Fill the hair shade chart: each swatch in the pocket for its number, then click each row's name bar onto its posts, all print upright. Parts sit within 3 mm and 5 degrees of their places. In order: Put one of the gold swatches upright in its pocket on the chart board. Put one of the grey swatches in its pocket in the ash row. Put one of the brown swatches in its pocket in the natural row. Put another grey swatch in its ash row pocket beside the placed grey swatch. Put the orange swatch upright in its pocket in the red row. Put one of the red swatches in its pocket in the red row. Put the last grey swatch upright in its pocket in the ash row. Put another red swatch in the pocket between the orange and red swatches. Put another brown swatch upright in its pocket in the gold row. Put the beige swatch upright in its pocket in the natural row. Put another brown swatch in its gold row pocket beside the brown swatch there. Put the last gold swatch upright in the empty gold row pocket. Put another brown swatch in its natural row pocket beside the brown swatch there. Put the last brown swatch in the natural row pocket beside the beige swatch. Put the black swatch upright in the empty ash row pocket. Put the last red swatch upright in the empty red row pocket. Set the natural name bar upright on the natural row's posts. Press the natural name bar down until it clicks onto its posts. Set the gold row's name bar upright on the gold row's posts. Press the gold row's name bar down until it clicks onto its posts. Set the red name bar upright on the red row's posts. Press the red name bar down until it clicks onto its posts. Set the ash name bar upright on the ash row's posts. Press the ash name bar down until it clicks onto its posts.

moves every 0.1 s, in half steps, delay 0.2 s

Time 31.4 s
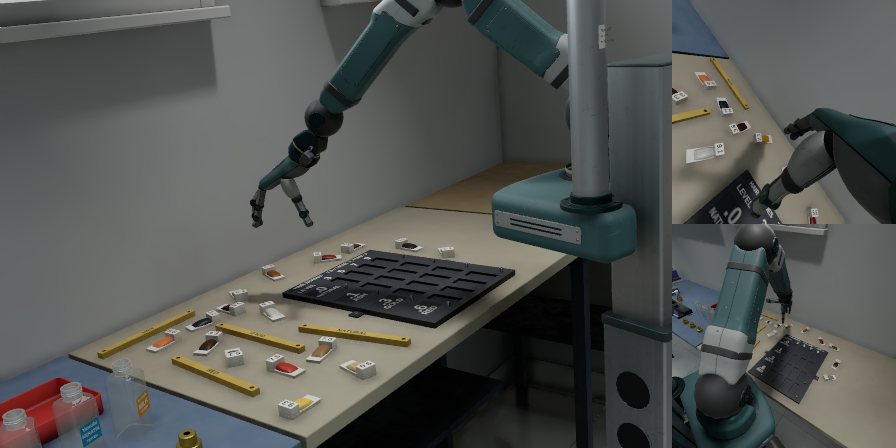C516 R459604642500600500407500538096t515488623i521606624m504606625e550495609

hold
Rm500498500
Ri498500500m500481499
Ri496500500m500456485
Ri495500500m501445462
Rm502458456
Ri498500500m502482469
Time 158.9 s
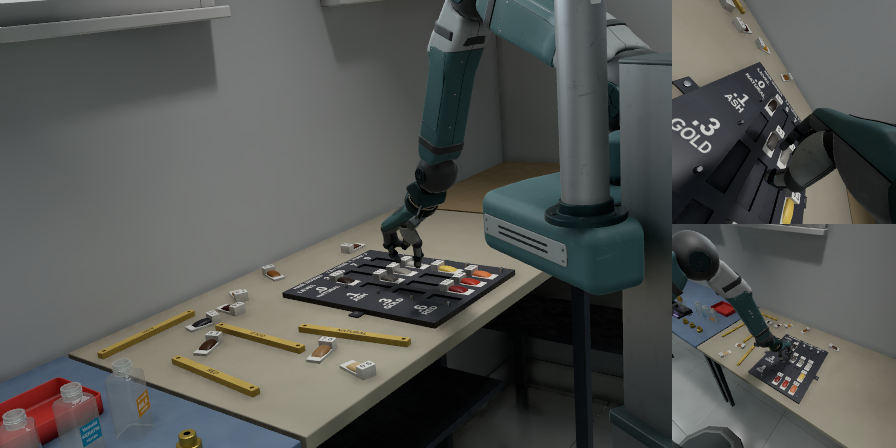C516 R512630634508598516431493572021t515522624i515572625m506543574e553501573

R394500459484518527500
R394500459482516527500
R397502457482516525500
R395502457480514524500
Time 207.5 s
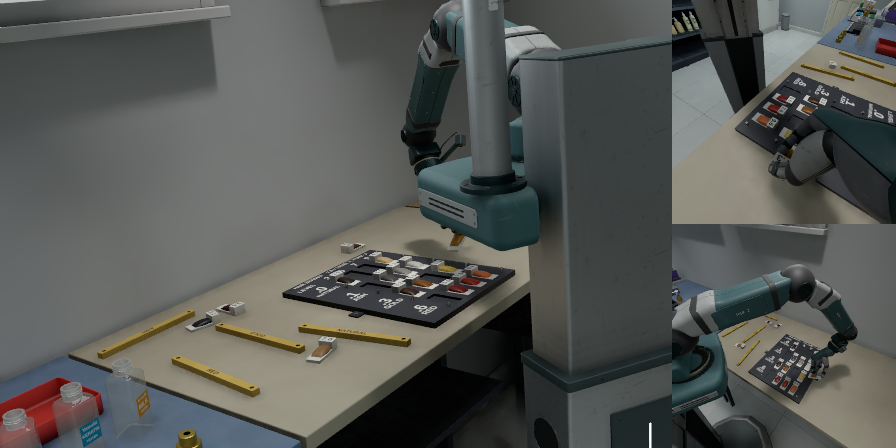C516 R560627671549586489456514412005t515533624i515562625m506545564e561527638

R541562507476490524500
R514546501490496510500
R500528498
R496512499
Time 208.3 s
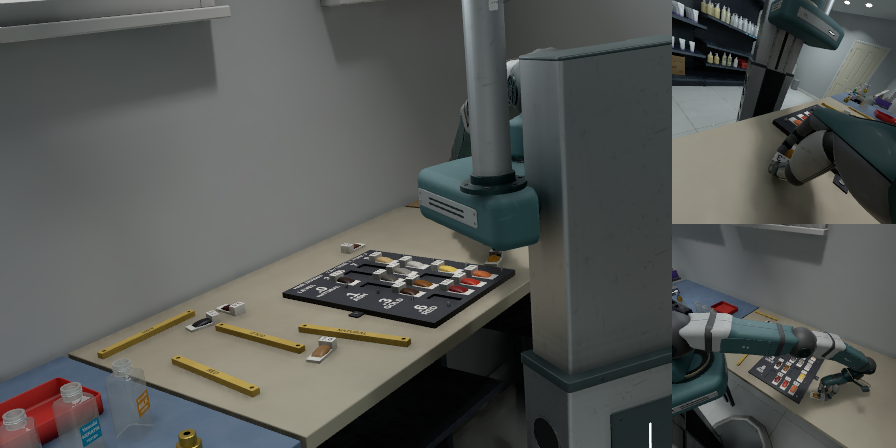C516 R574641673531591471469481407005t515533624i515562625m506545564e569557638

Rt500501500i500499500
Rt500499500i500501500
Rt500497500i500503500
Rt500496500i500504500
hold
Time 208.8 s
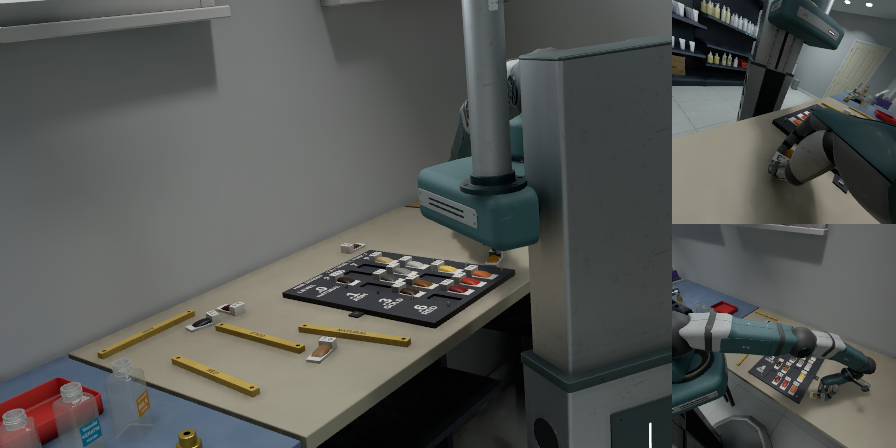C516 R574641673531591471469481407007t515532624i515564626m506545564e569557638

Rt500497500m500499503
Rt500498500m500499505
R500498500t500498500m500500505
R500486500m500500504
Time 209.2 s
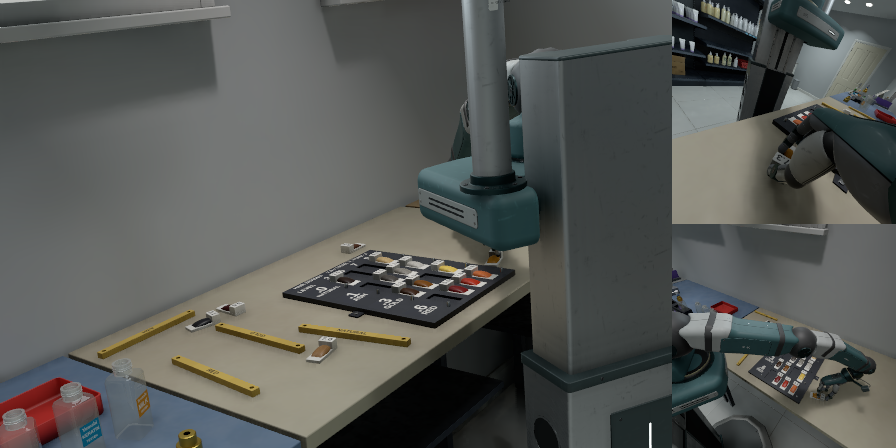C516 R574641673531591471469481407012t515528624i515567626m506544566e569557638

R500472500m500501503
R498470500506506491500m500500502
R498476498514514481500m500500502
R498482498523526470500m500500502
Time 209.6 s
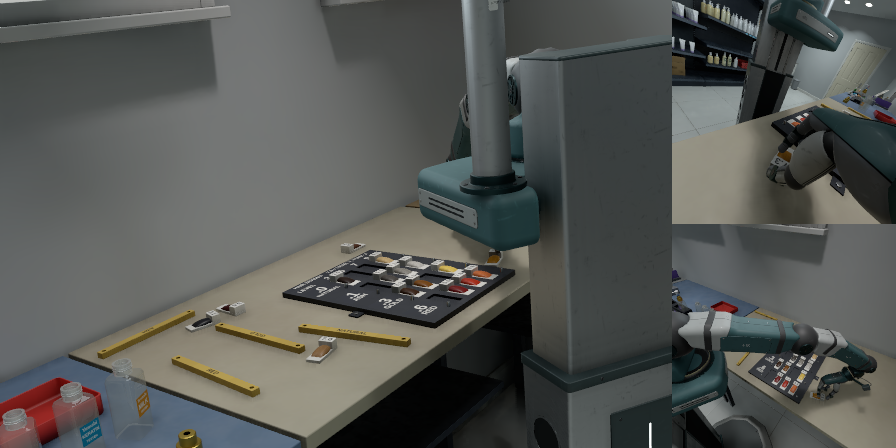C516 R574637673533590472466484407014t515527624i515567626m507544571e569549639

R497484497528536463500
R496488499536546459500m500500502
R498492500538554457500
R500494500539558461500
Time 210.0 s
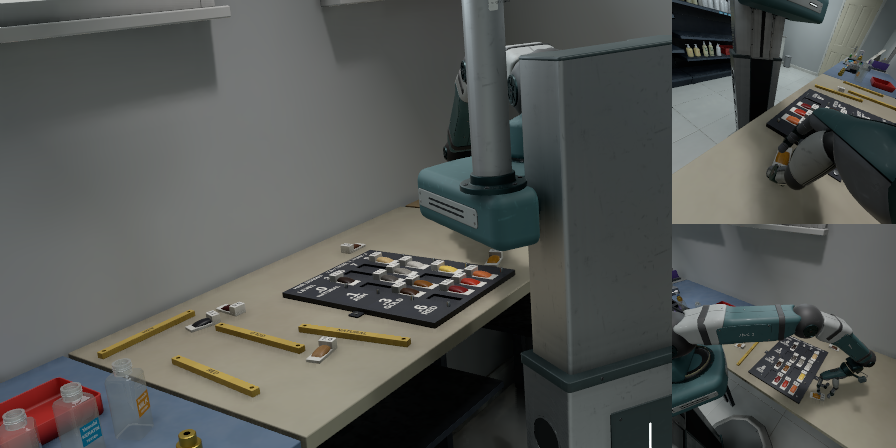C516 R574633673550584480443515419014t515527624i515567626m507544573e568531639

R502494500538562465500
R503494503537566469500
R503496503538568474500
R505498503537570479500
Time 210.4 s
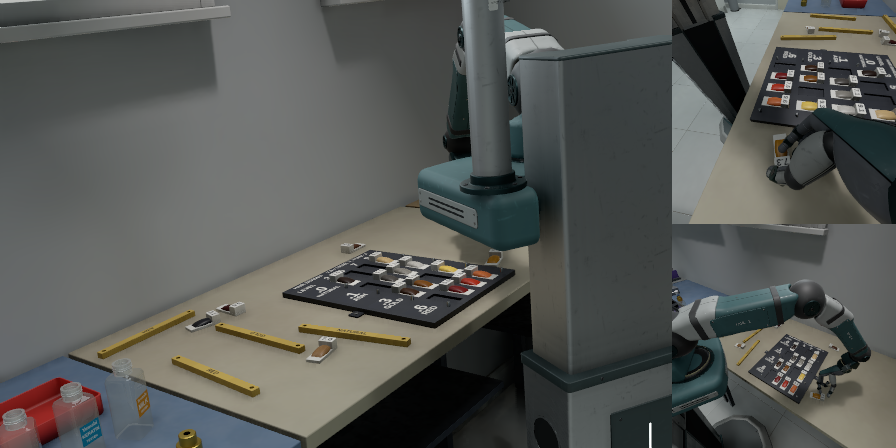C516 R574632673562574476423552462014t515527624i515567626m507544574e568517637

R507498504536572483500
R507498504536572487500
R505496503535572491500
R506496501534574495500
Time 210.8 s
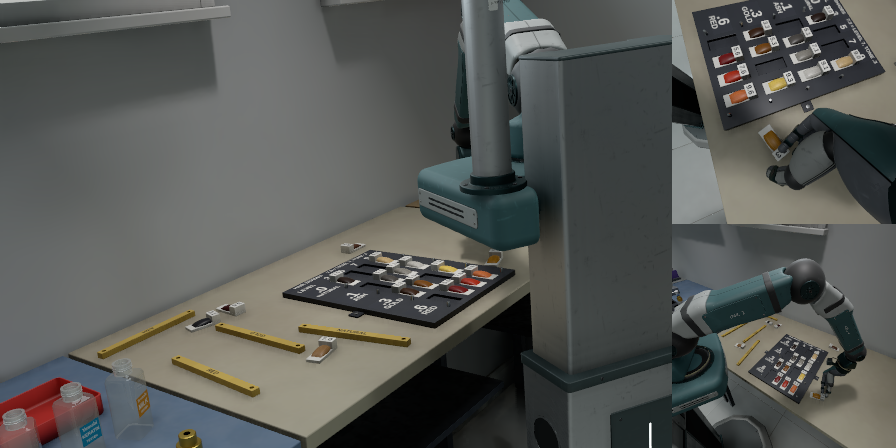C516 R574631673556574463427565521014t515527624i515567626m507544574e571506633

R508498500533574499500
R508498500534574503500
R506498499533574507500
R507500497532574511500
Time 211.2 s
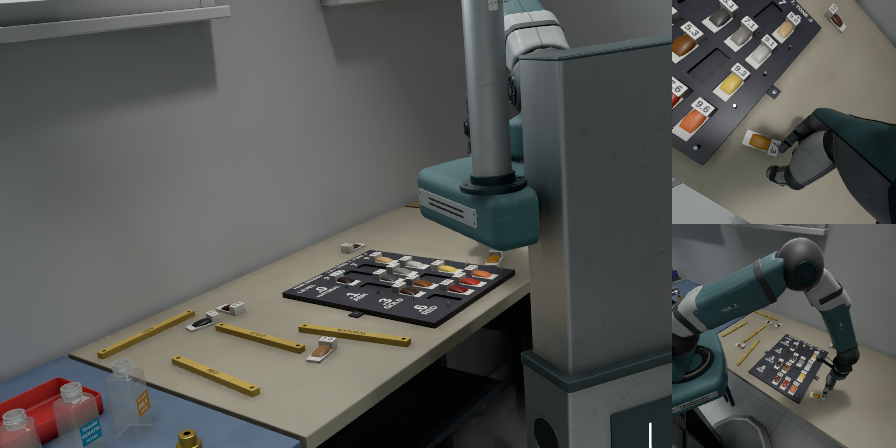C516 R575631673537582457450557566014t515527624i515567626m507544574e574497629

R507502495533574515500
R507504495535572520500
R510506494534568522500
R508508493532562523500
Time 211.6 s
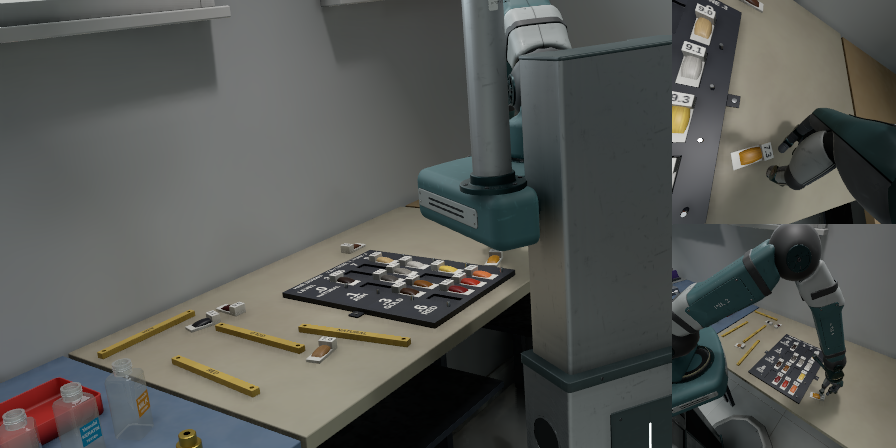C516 R575632673506594467493533594014t515527624i515567626m507544574e577492626

R505510495528552522500
R505512495521538519500
R505512497514526513500
R502510498509514508500
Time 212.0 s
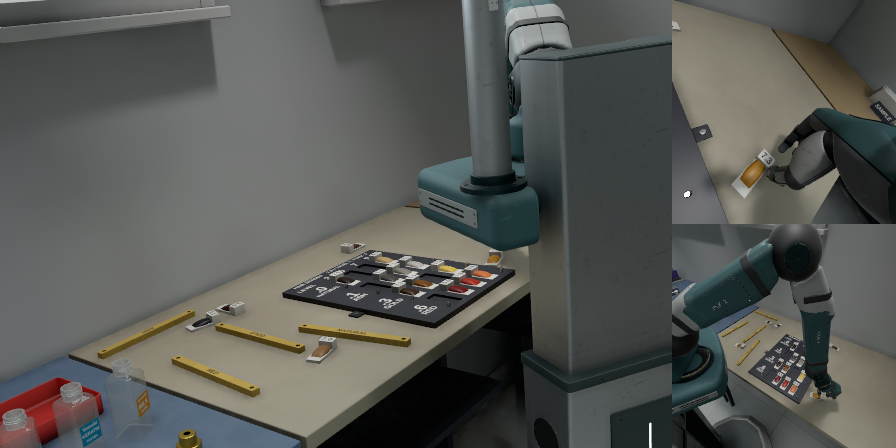C516 R575634672480598492531514594014t515527624i515567626m507544574e579494627

R500506500
hold
R500502500500500500500
hold
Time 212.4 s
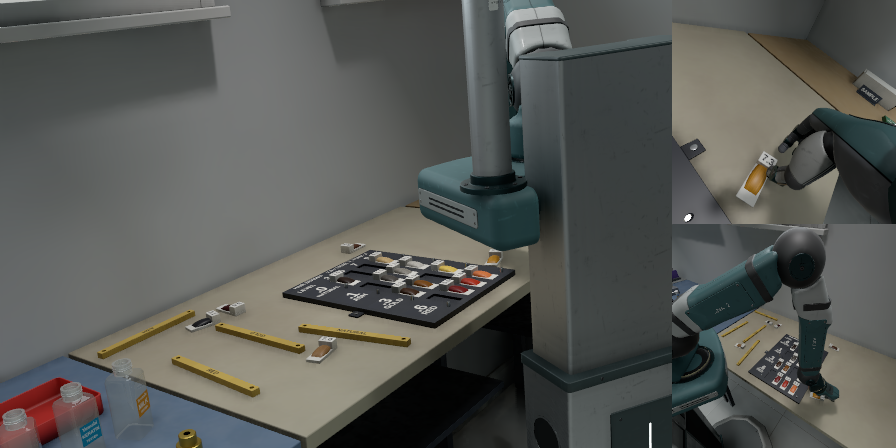C516 R576636672475597499539511592014t515527624i515567626m507544574e580496628

hold
R498512500499492496500
R496524501498484491500t500504500i500494499
R498524502497488493500
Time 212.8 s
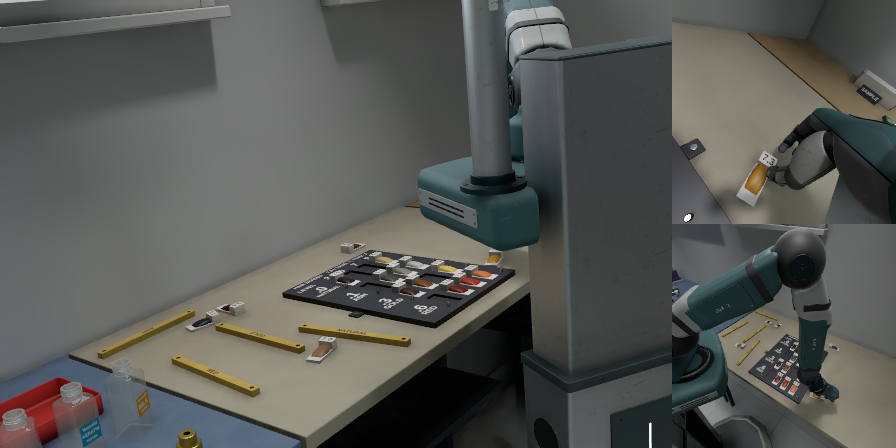C516 R575637672476597499537511592014t515527624i515567626m507544574e580497629

R500518500t500504500i500494500
R500510500t500504500i500496500
Rt500499500i501496500
Rt500501499i500498499
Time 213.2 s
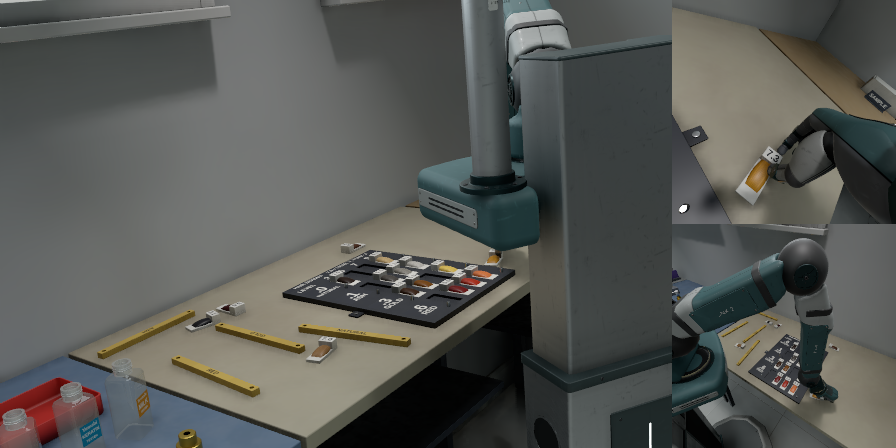C516 R575641672479598496532511594007t515530624i515561626m507544574e579500630

Rt501506498i501494498m500500498
Ri501495498m500500497
Rm500500497
R500500500500498498500t500506499m500500497
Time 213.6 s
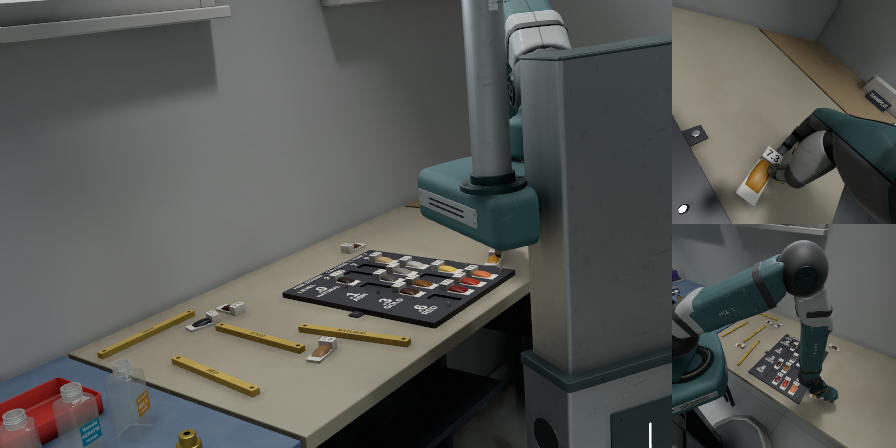C516 R575641672479598496532511594006t515530624i516560625m507544572e579500631

R498500500499490494500m500500497
R498502502496480489500m500500497
R497502503496468483500
R496502501496462479500i500495499m500500497
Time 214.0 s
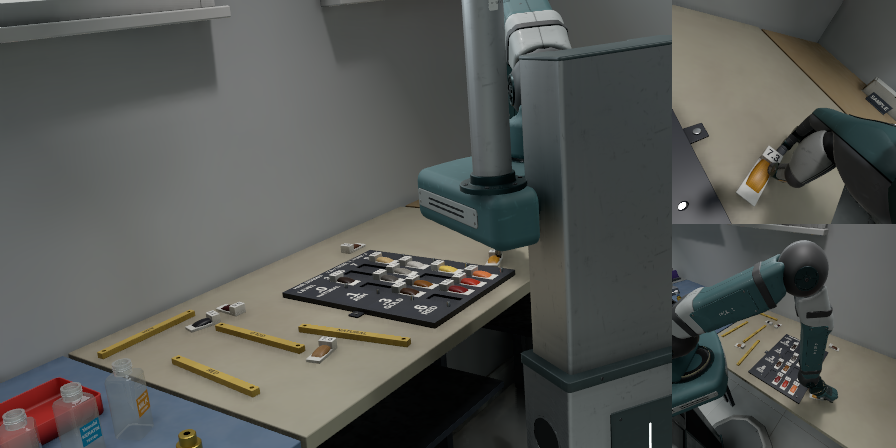C516 R575641672484599494525510596006t515531624i516560625m507544569e579500630

R494502501497458477500
R494502501499458477500
R494502501501458478500m500500498
R494502499503458476500
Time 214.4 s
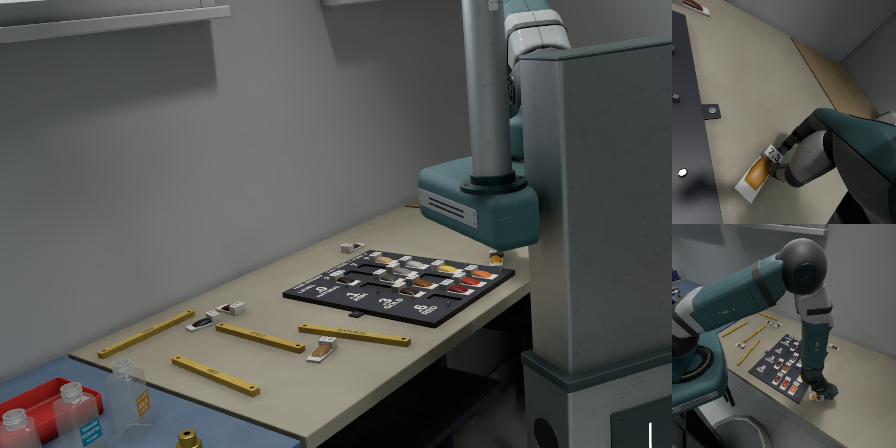C516 R575641672504599490497510599006t515531624i516560625m507544566e577500630

R495502497505458477500
R495502497505460477500
R495502497507460477500
R495502497509462475500
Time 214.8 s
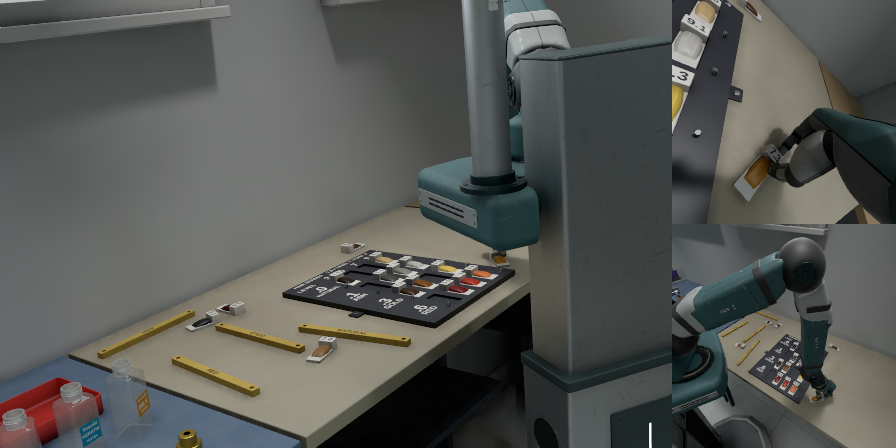C516 R575641672521598496471510595006t515531624i516560625m507544565e575500630

R495502495511466478500
R497502495510474482500
R498492498506486491500
R498482500501494496500
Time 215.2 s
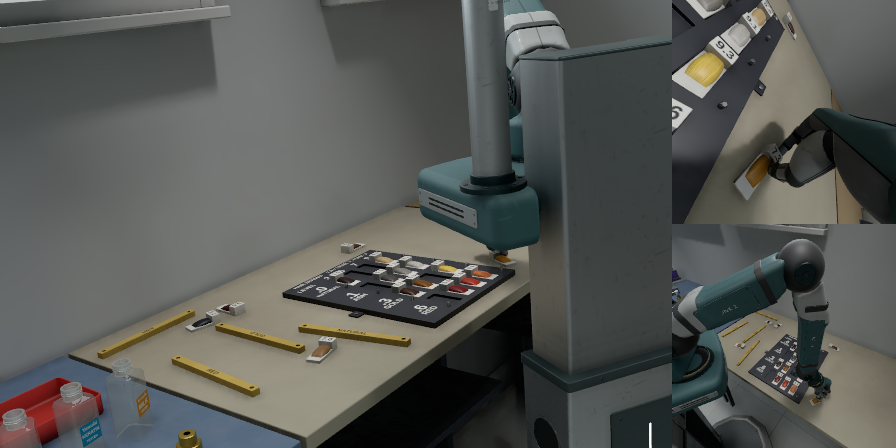C516 R574641672538592513447510584006t515531624i516560625m507544565e573501631

R493472496
R481464492498496500500
R457460481496490499500
R435464470494484501500
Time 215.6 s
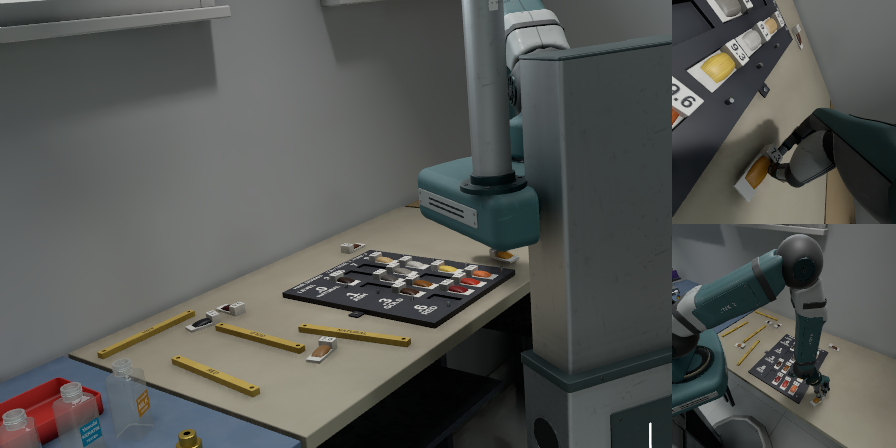C516 R572635671539591514443511582006t515531624i516560625m507544565e572496628

R415472459494478501500
R404480453492474500500
R400492450490474498500
R399502447490472498500
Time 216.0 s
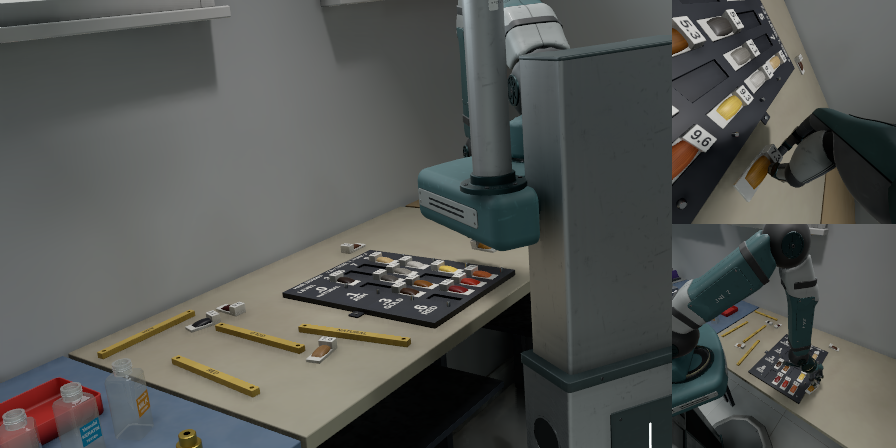C516 R555629663537592516431515571006t515531624i516560625m507544565e561488622

R406510453492474498500
R421518458492478498500
R445524472494486499500
R465524482498492500500
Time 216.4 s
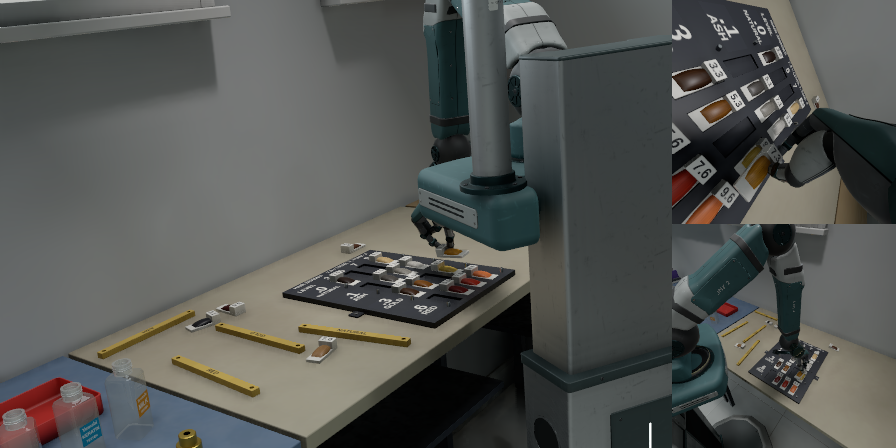C516 R536631653536592517419521556006t515531624i516560625m507544565e548488618

R481518492
R493510496
R497504497500500500500
hold
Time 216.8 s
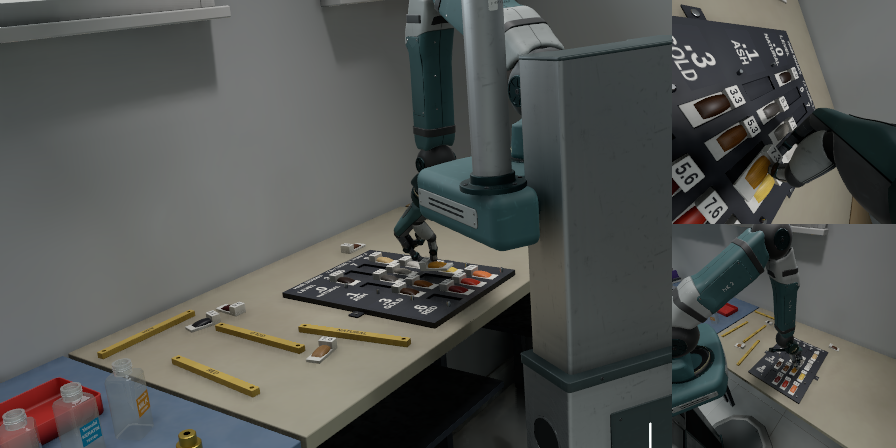C516 R532635651535592518417521552006t515531624i516560625m507544565e544492619

hold
hold
R502508502503504505500
R502514502507506508500
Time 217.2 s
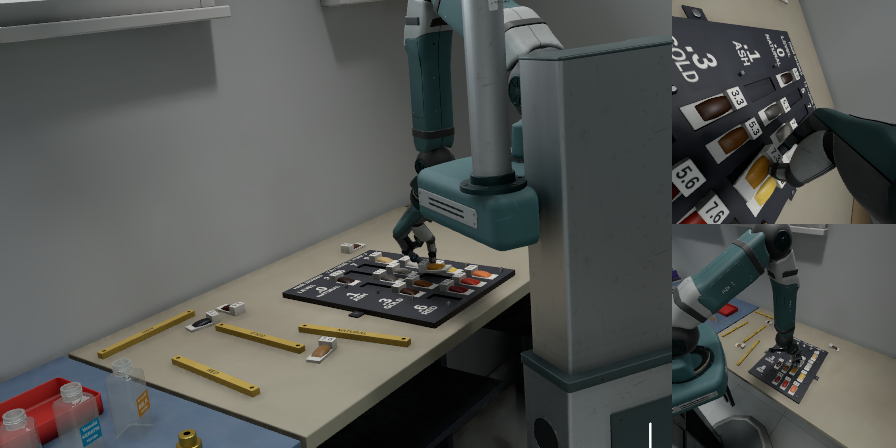C516 R531635651535592518417521552006t515531624i516560625m507544565e544492618

R502516500505504505500
R502514500
R500508500
R498502500498500500500
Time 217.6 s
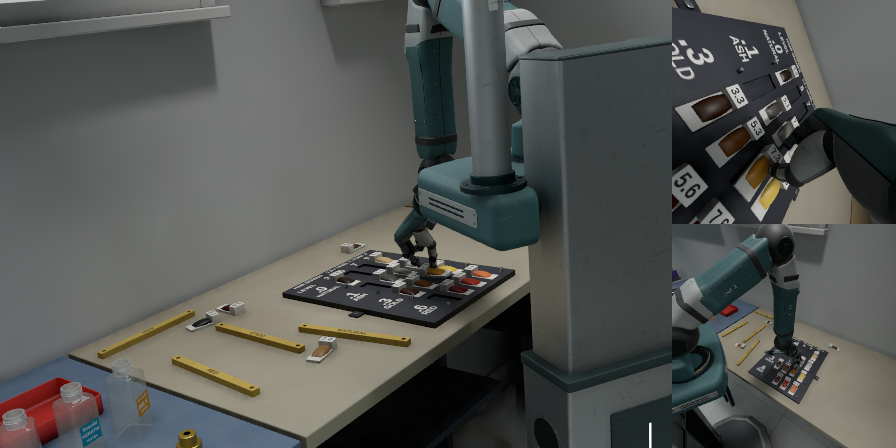C516 R531638651532593520418517555006t515531624i516560625m507544565e544496621

R498500502500502502500
R495502503503500503500
R498502498511500506500
R501500494516500510500
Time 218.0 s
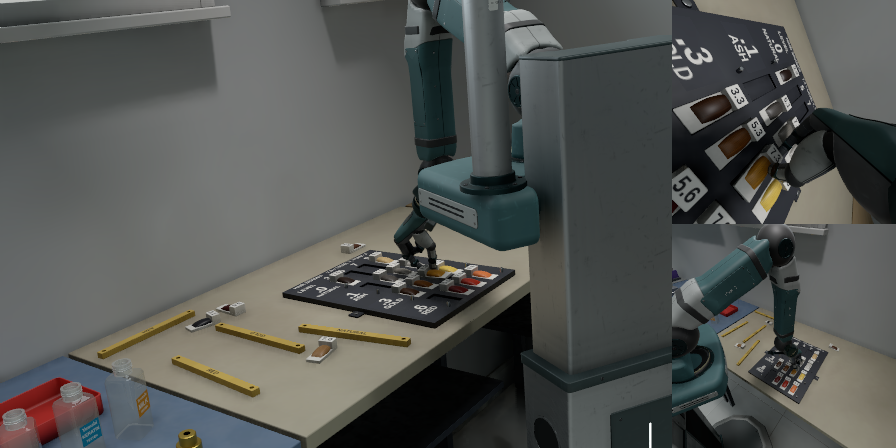C516 R531638651531593521418515556007t515530624i516559625m507544565e543496621

R500500492509504508500
R496498491499506506500
R497502493497504503500t502506499
R501506496500500500500
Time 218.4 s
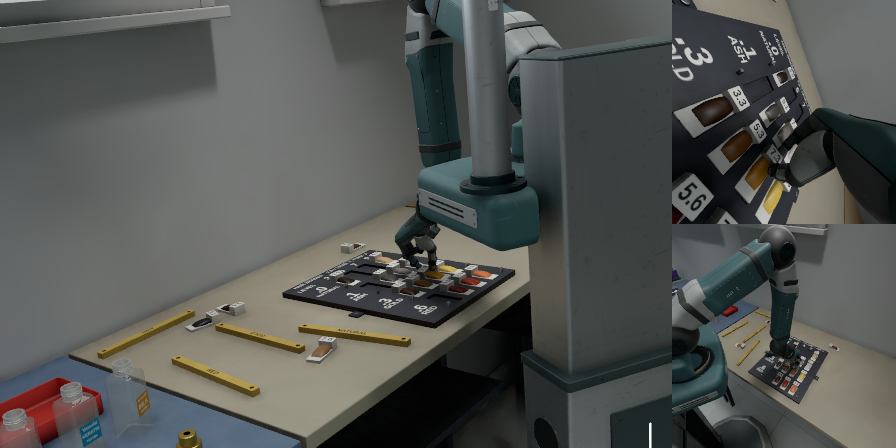C516 R530638650527593525420507559006t514531624i516560625m507544565e542498621

R504508501504496499500
R505510503507494497500
hold
R502502500502498498500
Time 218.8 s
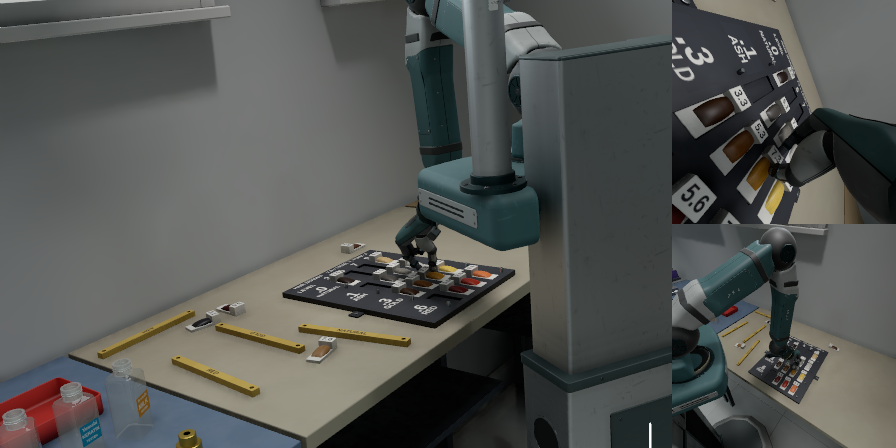C516 R531640651527592528418506557006t515531624i516560625m507544565e542499623

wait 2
Rt502504499i501497499
Rt501501500i500499500
Rt500499500i500501500
Rt500497500i499503500
Rt500496500i500504500
hold
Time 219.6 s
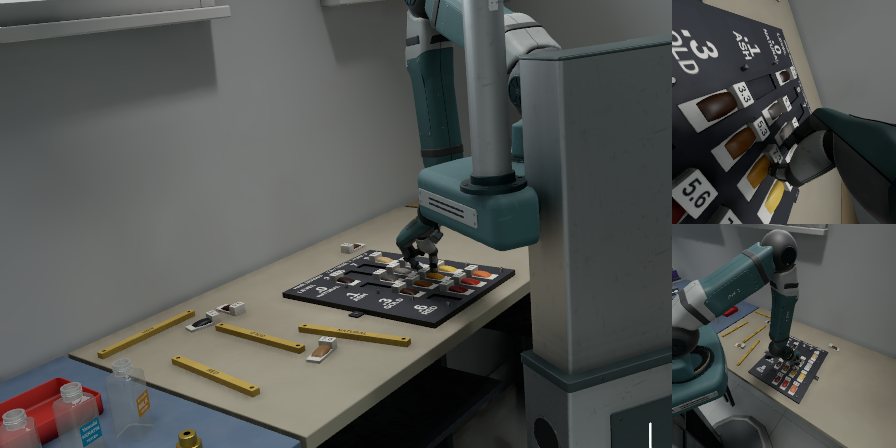C516 R531640650527592529418506557008t515529624i515562625m507544565e542500623

hold
Rt501500500i499501500m500500502
R500498500
R500486500t500501500i500501500m500499507
R500472502500502502500t500497500i500504500
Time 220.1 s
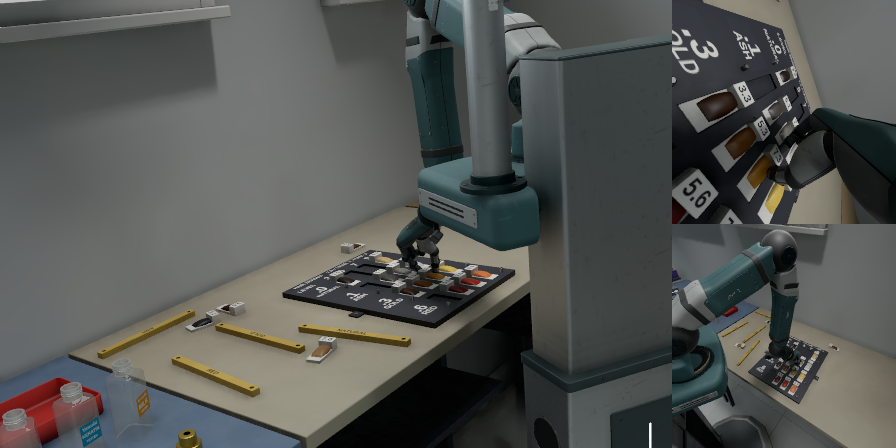C516 R531640651527592529418506557013t515527624i515565626m507544565e542500623

R493470513499508506500m499500505
R485476530499514512500
R473480551498524520500m500500502
R462484572498534530500m500500502
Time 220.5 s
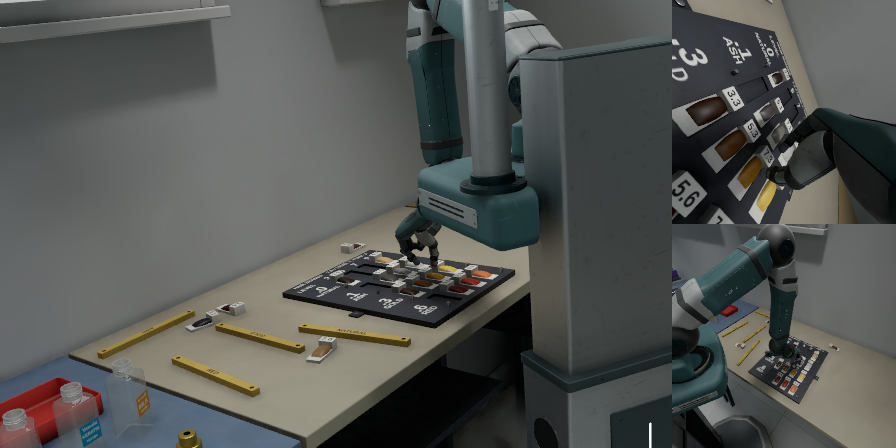C516 R530634653524593527421503561017t515524624i515569626m506544572e544495620

R455488586496540538500
R452490592495542542500
R447494595497542544500
R445498594496542546500
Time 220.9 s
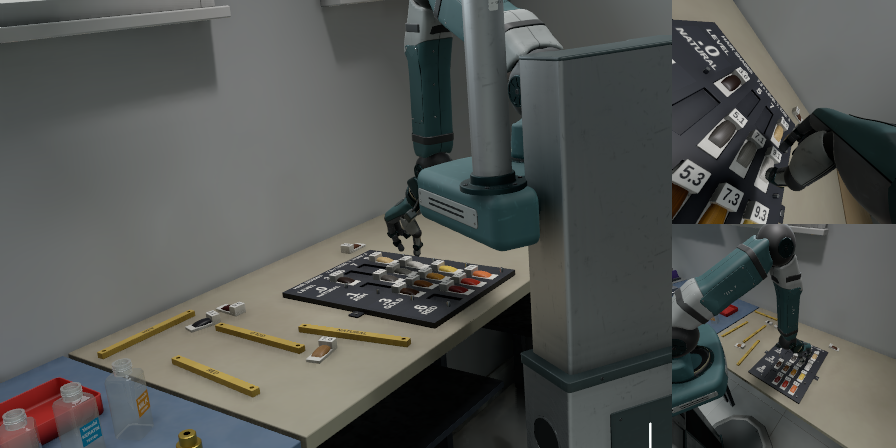C516 R521632669509598520440489579017t515524624i515570626m506543574e544497622

R445502593494540548500
R445504593496538548500
R446506591496536548500
R444510588493534550500
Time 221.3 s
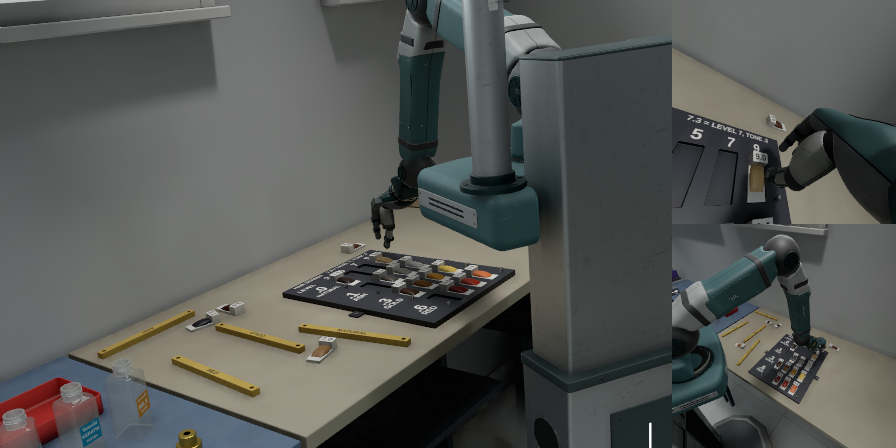C516 R508631689480596517473478594017t515524624i515570626m506543574e542507626

R448514579494530546500
R457516566496524538500
R469518549498516528500
R481518531498510520500
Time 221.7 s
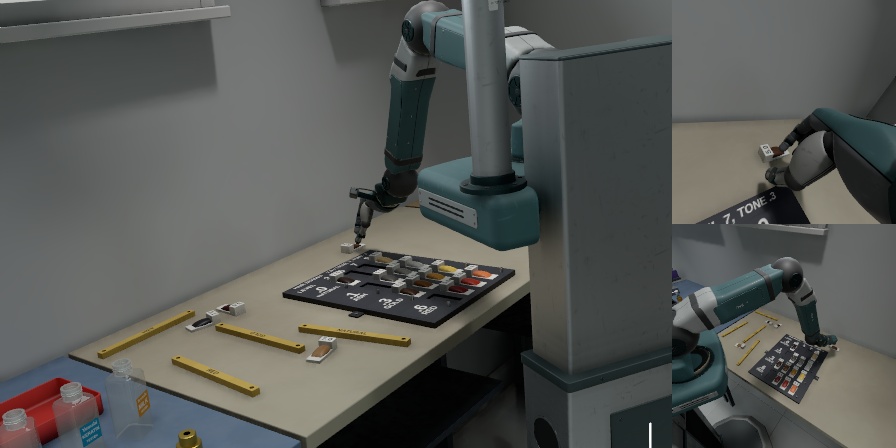C516 R495633708452585521504479598017t515524624i515570626m506543574e540521630

R490512516500506510500
R497508505
hold
hold
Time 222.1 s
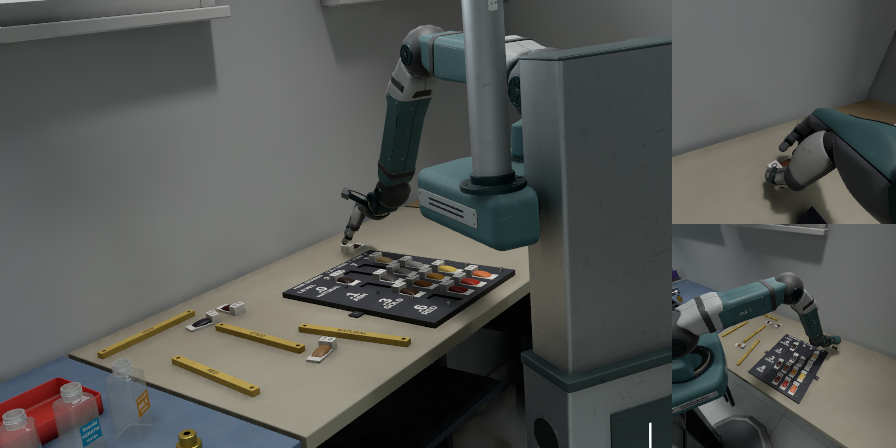C516 R490636714444579523514481597017t515524624i515570626m506543574e539527631

hold
R502512500500500498500
R504524499499498496500t500505500i500494500
R502526498
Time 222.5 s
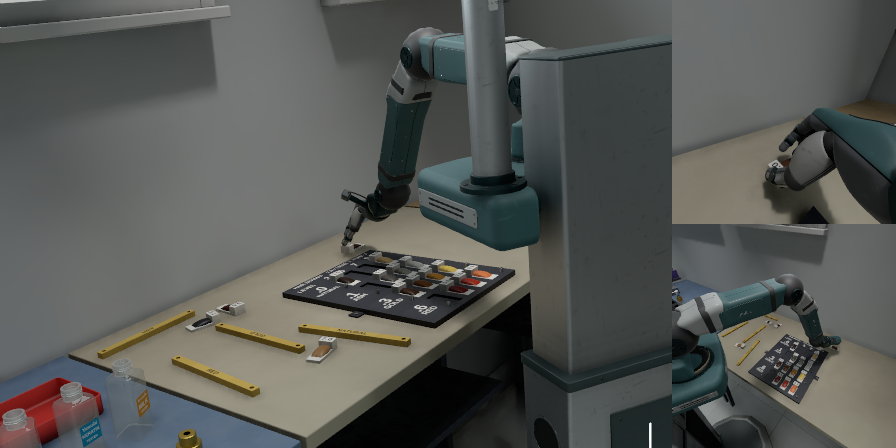C516 R490636714444579524514481597017t515524624i515570626m506543574e539528631

R500518500t500505500i500494500
R500510500t500505500i501494500
Ri500499500
Rt500500499i500497499
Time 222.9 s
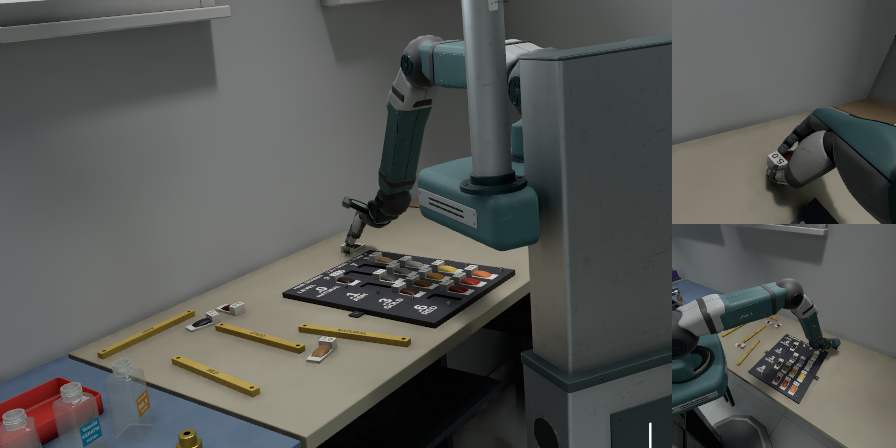C516 R491641714445580523513481597010t515529624i515564626m506543574e539532632

Rt500504499i501493498m500500499
Rt500505498i501491497m500500497
Rt500507498i501493498
Rm500500497
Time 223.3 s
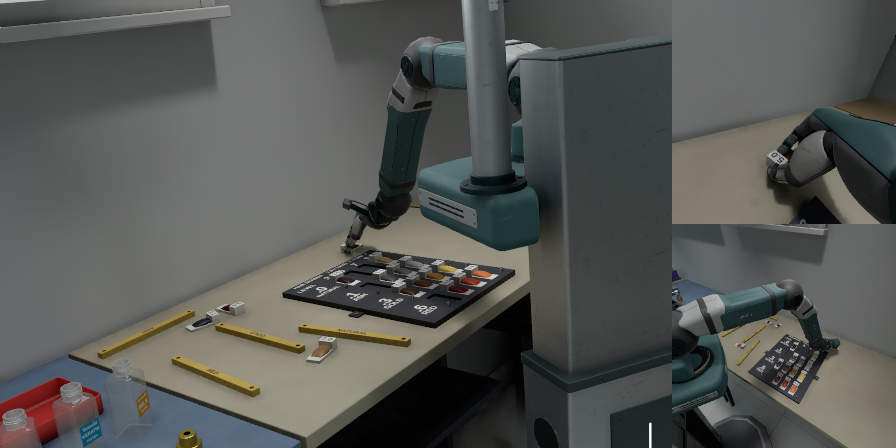C516 R491641714445580523513481597008t515529624i516562625m506544573e539532632

R498500500500494490500m500500497
R498500502498488479500t501507499m500500497
R495500503499480469500m500500497
R494500501500474463500
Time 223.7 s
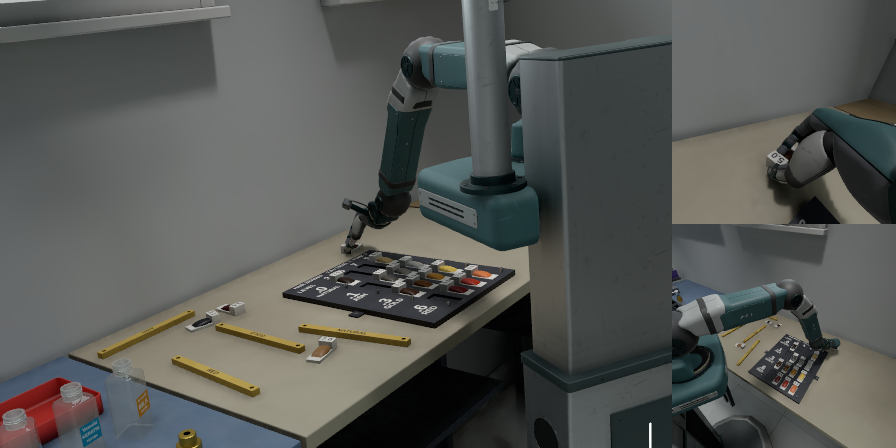C516 R491641714449583521509481598008t515530624i516562625m506544569e539531631

R494500501502472462500m500500497
R494500501504470462500
R496502499506468462500
R496502499510468465500
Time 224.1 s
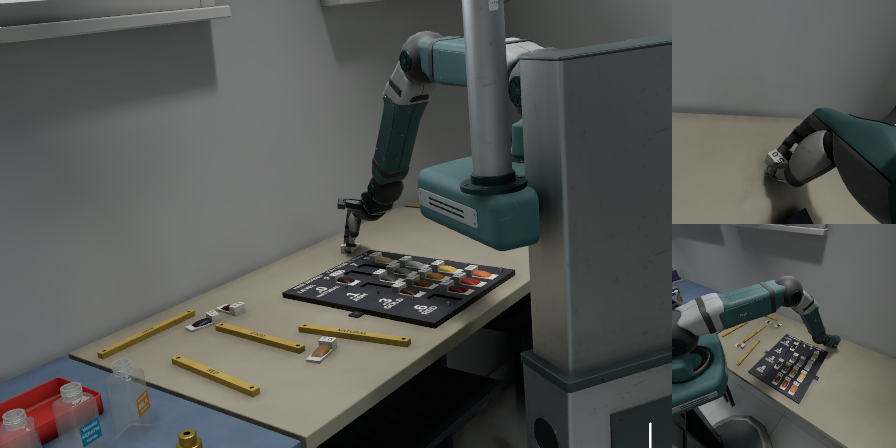C516 R490641714469594514484480597008t517530624i516562625m507544566e538529631

R494502499511466468500
R495504497513466468500t498506498i501492498m500501499
R497504497517466469500
R497504495518466471500
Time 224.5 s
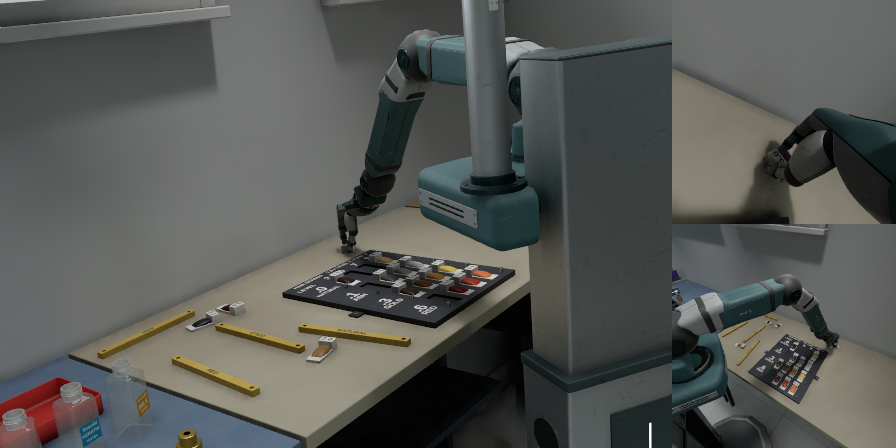C516 R490641714493598518453481586007t517530624i515562625m507544565e537528630

R495504495522468472500
R495504495524468474500
R497504493523472478500
R501502496520478482500
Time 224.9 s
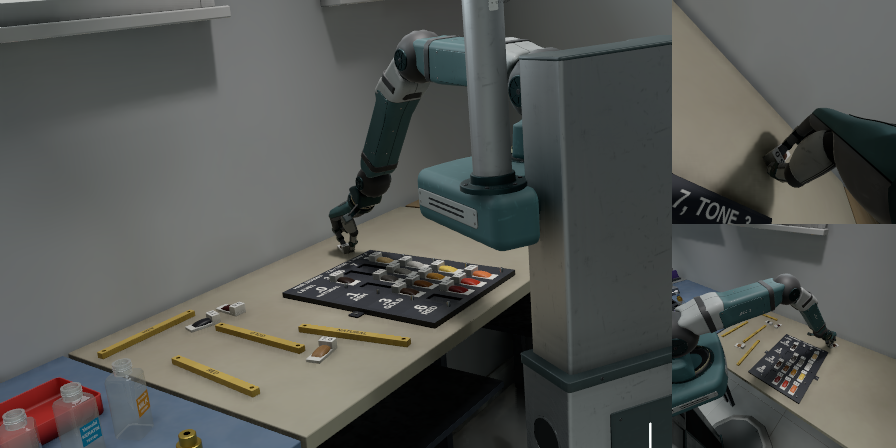C516 R490641714506595532432481570008t516531624i515562625m507545564e535528629

R500494498512488490500
R500484498
R501468494495504503500t500503499i501496499m500500501
R501456484487508505500m500499502
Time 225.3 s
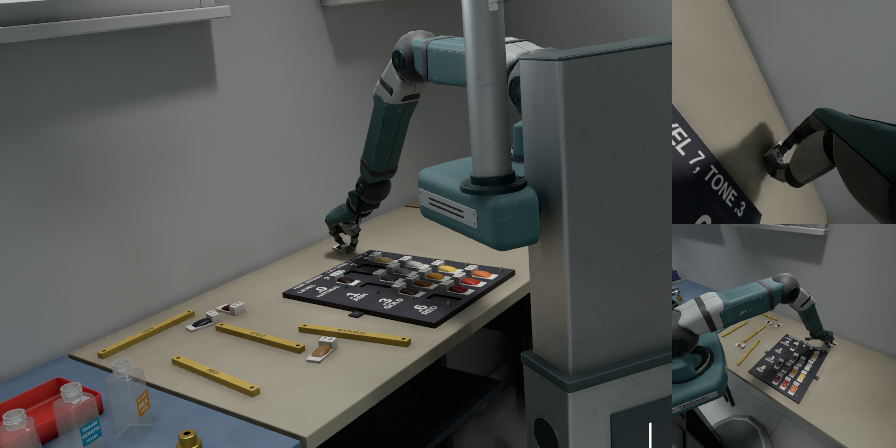C516 R490640714511589544421481558007t515531624i515561625m507545564e535527629

R503450466471520512500
R507450448455532519500i500497499m500499502
R510456435445544519500m500500502
R512464425439552517500t501504499i500496499
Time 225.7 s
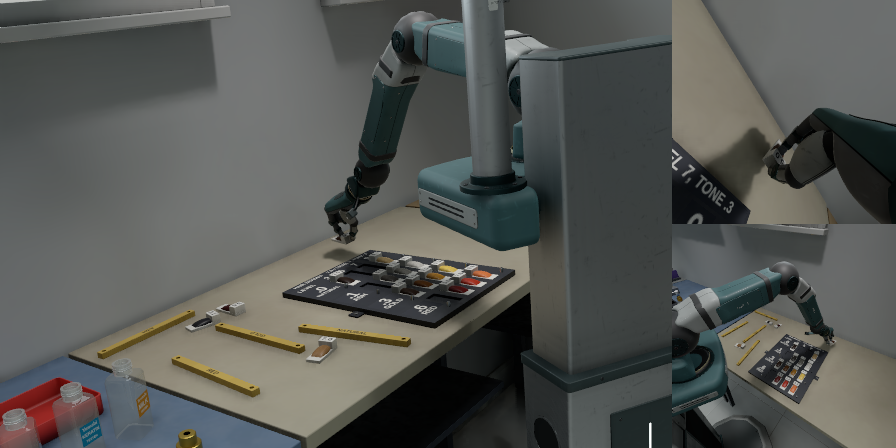C516 R490630706508597524432488572007t514530624i516561625m507544566e536514626

R515474423439558516500t502505499
R516480424443562510500t502506499i501494499m500500499
R518486424444564504500m500500498
R521490423447568499500m500501498
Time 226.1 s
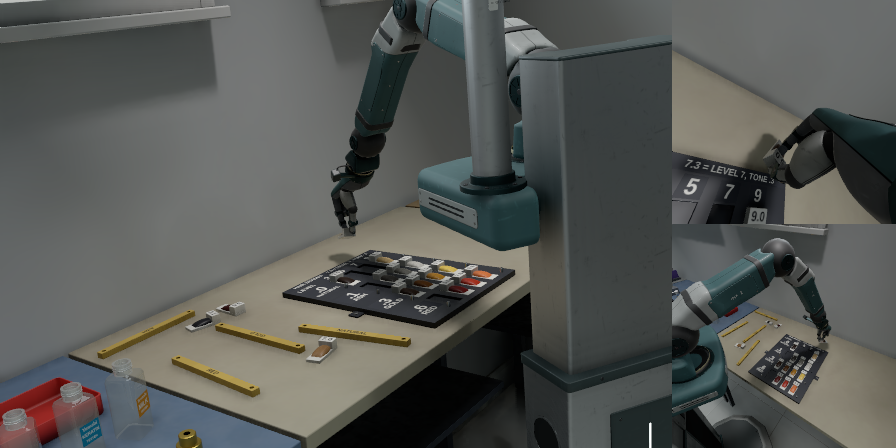C516 R493624689498599484463514592007t515530624i515562625m507544568e537502621

R523492421450570495500t501506499i501494498m500501498
R523494421453570490500
R526496420455570482500
R527498422458572477500
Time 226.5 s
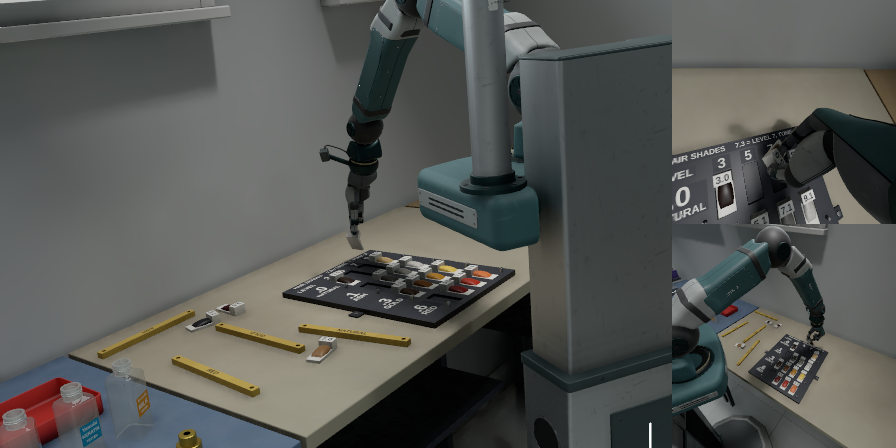C516 R497621669479585451517553583007t515530624i516561625m507545565e537497618

R528500420463572472500
R530500418467570464500
R530502418470568459500
R530504418473564453500
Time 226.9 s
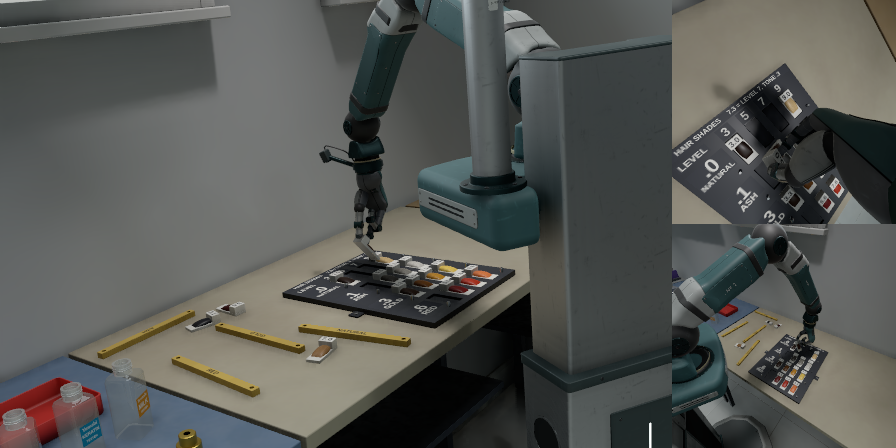C516 R502621653467576444559563550007t515530624i516561625m507545565e536495616

R530506418477562446500
R529508420482558441500
R529510420487554436500
R529514422492548431500
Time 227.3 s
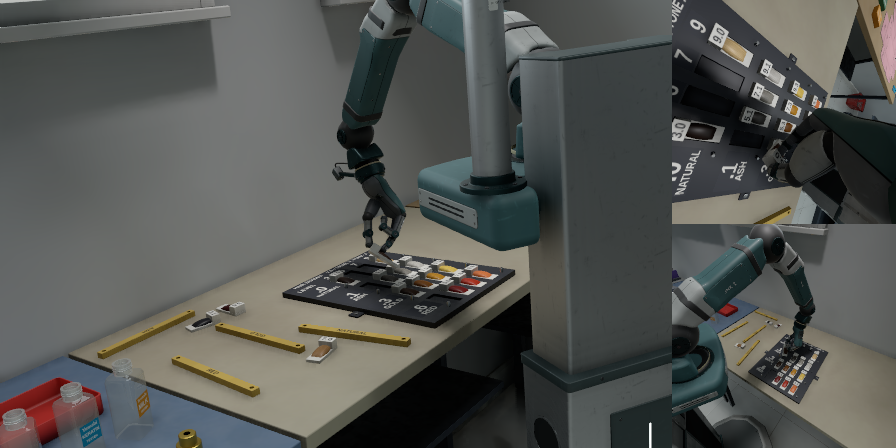C516 R509622634470579447594534497007t515530624i516561625m507545565e531498615

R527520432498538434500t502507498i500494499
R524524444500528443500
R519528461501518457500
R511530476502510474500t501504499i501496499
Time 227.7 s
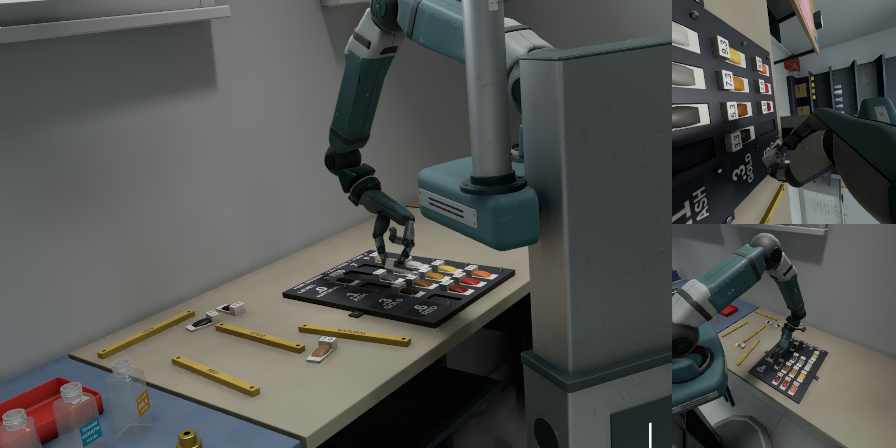C516 R515625620491586451595492469007t516530624i516561626m507545565e523508614

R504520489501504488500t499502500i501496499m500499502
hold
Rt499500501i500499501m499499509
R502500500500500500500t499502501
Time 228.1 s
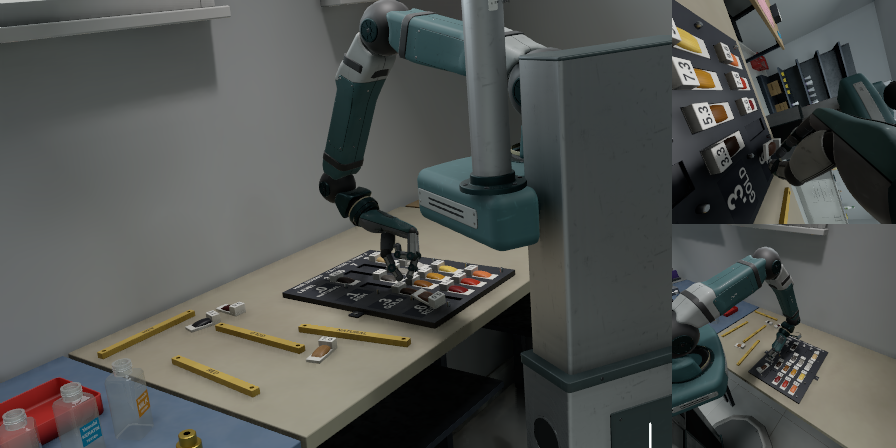C516 R518630615503587451590476463001t516534623i516557625m507544566e520513615

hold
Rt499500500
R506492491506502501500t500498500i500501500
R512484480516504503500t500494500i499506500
